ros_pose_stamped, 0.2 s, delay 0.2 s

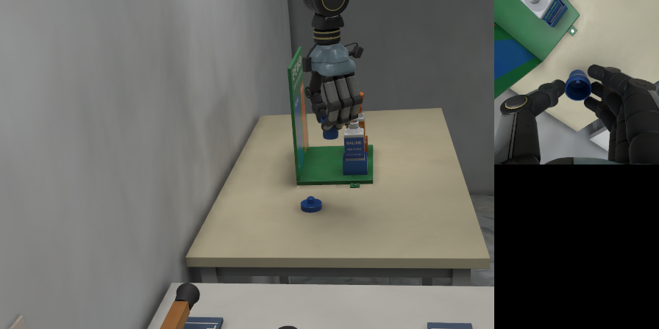R 768 253 1011, 3 -1 -100, -88 47 -3, 38, tips 0 -29 175, 30 26 177, 0 32 179, -30 25 177. Base. Camera 141 1547 1465, 52 -77 -36, -85 -52 -10
pose: {position: {x: 0.7682, y: 0.2532, z: 1.0113}, orientation: {x: -0.516, y: 0.857, z: -0.012, w: 0.011}}
gripper: {position: 0.0383}
thumb: {thumb_x: 0.0000, thumb_y: -0.0294, thumb_z: 0.1750}
index: {index_x: 0.0303, index_y: 0.0255, index_z: 0.1767}
middle: {middle_x: 0.0000, middle_y: 0.0322, middle_z: 0.1787}
ring: {ring_x: -0.0303, ring_y: 0.0252, ring_z: 0.1766}
base: {forward: 0.0000, left: 0.0000, turn_left: 0.000}

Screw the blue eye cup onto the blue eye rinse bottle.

pose: {position: {x: 0.7471, y: 0.1667, z: 1.0441}, orientation: {x: -0.636, y: 0.772, z: -0.006, w: 0.005}}
gripper: {position: 0.0233}
thumb: {thumb_x: 0.0000, thumb_y: -0.0224, thumb_z: 0.1731}
index: {index_x: 0.0303, index_y: 0.0260, index_z: 0.1766}
middle: {middle_x: 0.0000, middle_y: 0.0213, middle_z: 0.1757}
ring: {ring_x: -0.0303, ring_y: 0.0254, ring_z: 0.1765}
base: {forward: -0.0002, left: 0.0000, turn_left: 0.000}
